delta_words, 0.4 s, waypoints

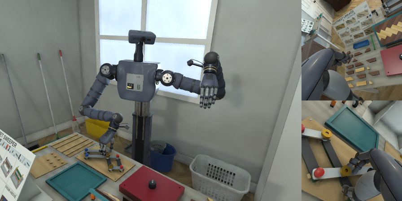R -233 670 973, 0 100 -1, -54 0 -84, 36, tips 16 24 125, 26 78 126, 6 72 126, -10 40 66, -22 39 60. L 265 248 809, 0 100 0, 27 0 96, 96, tips 15 12 123, 21 -106 124, 4 -106 125, -13 -107 122, -28 -104 102. Base. Camera 718, 2 30 95, 100 -6 0

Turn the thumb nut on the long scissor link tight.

R left 9 down 1 near 28 tipaway 0 close 6t500500500i497490499m500497499r500501499l500500500 L up 1 away 2 tipaway 0 B500500499
